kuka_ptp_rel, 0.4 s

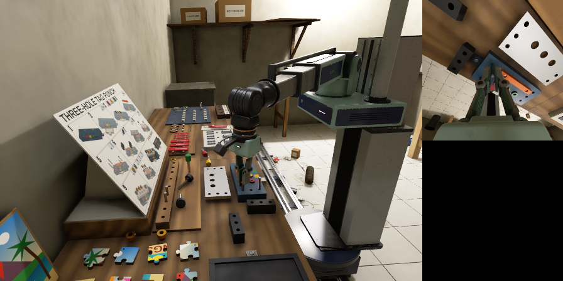R joints -44 87 102 109 0 -86 4, 534 464 70, 1 1 -100, 64 -76 0, 7. Torso joints 687. Base. Camera 648 1079 443, -3 -93 -37, -100 5 -3

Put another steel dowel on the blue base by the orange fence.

PTP_REL {A1 0.01, A2 0.30, A3 -0.2, A4 -0.2, A5 0.00, A6 -0.29, A7 -0.01}
GRIP(0.0)
